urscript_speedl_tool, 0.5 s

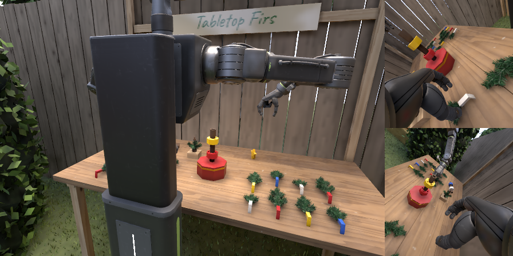R 357 220 975, -1 100 -1, -86 0 51, 45, tips 13 10 105, 20 68 106, 6 69 105, -8 34 55, -18 33 50. L -126 452 1037, 1 100 2, -95 0 32, 45, tips 13 -11 105, 20 -68 106, 5 -68 105, -8 -34 56, -17 -33 50. Base. Camera 541, 0 29 96, 100 0 0

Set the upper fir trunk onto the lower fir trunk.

speedl(in_tool([0.000, 0.000, 0.000, 0.00, 0.00, 0.00]), a=5) # right
rq_move(110) # right
set_thumb([0.000, 0.000, 0.000]) # right
set_index([0.000, 0.000, 0.000]) # right
set_middle([0.000, 0.000, 0.000]) # right
set_ring([0.000, 0.000, 0.000]) # right
set_little([0.000, 0.000, 0.000]) # right
speedl(in_tool([-0.003, -0.010, 0.043, 0.01, -0.01, 0.02]), a=5) # left
rq_move(144) # left
set_thumb([0.000, -0.011, 0.000]) # left
set_index([0.000, 0.010, 0.000]) # left
set_middle([0.000, 0.009, 0.000]) # left
set_ring([0.000, 0.000, 0.000]) # left
set_little([0.000, 0.000, 0.000]) # left
set_base([0.000, 0.000, 0.000])
